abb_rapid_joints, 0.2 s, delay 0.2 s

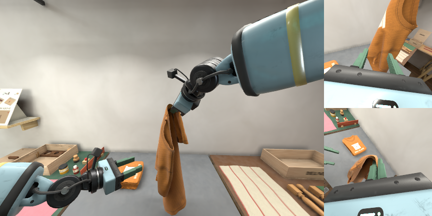R joints 169 8 -142 91 -42 26 -19, 561 -21 561, 70 36 -62, 71 -41 57, 3. L joints 131 56 -137 127 -45 -25 -40, 492 133 351, 68 -72 -15, -73 -68 1, 55. Torso joints 498. Base. Head 3 14. Camera 132 5 674, 97 5 -24, 5 -100 0
T_ROB_R: MoveAbsJ [169.4,7.6,-142.3,91.0,-42.2,25.9,-18.8], vmax, fine, tool0;
T_ROB_R: g_MoveTo 2.6;
T_ROB_L: MoveAbsJ [131.3,56.5,-136.8,127.4,-44.6,-24.7,-39.8], vmax, fine, tool0;
T_ROB_L: g_MoveTo 54.9;
Set_torso [498.5];
Set_base [0.0,0.0,0.0];
Set_head [3.1,14.0];

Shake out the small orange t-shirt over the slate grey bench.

T_ROB_R: MoveAbsJ [169.6,1.7,-142.7,87.8,-53.4,31.2,2.5], vmax, fine, tool0;
T_ROB_R: g_MoveTo 0.0;
T_ROB_L: MoveAbsJ [129.6,49.9,-135.8,134.5,-22.5,-44.8,-56.9], vmax, fine, tool0;
Set_base [-0.1,0.0,0.0];
Set_head [3.1,14.1];
